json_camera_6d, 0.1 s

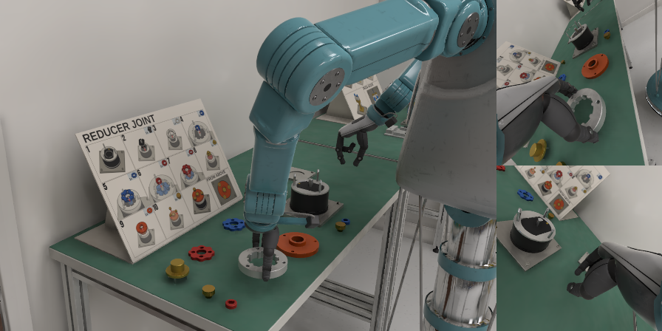R 286 -14 1417, -3 93 36, -93 -15 34, 10, tips 16 29 124, 15 65 126, 7 43 74. L 32 194 1011, -3 93 36, 6 36 -93, 93, tips 15 -2 124, 21 -110 122, 3 -109 124. Base. Camera 589, 3 -93 -36
{"right": {"position": [0.286, -0.014, 1.417], "rotation": [-0.368, 0.321, -0.873, -0.929, -0.154, 0.335], "gripper": 0.010, "thumb": [0.016, 0.029, 0.124], "index": [0.015, 0.065, 0.126], "middle": [0.007, 0.043, 0.074]}, "left": {"position": [0.032, 0.194, 1.011], "rotation": [0.998, 0.005, 0.068, 0.062, 0.357, -0.932], "gripper": 0.093, "thumb": [0.015, -0.002, 0.124], "index": [0.021, -0.110, 0.122], "middle": [0.003, -0.109, 0.124]}, "base": [0.000, 0.000, 0.000]}

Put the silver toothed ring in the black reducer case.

{"right": {"position": [0.286, -0.014, 1.417], "rotation": [-0.368, 0.321, -0.873, -0.929, -0.154, 0.335], "gripper": 0.011, "thumb": [0.016, 0.028, 0.124], "index": [0.015, 0.065, 0.125], "middle": [0.007, 0.043, 0.074]}, "left": {"position": [0.039, 0.180, 1.025], "rotation": [0.999, 0.021, 0.027, 0.018, 0.356, -0.934], "gripper": 0.078, "thumb": [0.016, -0.035, 0.121], "index": [0.019, -0.091, 0.127], "middle": [0.005, -0.096, 0.126]}, "base": [0.000, 0.000, 0.000]}
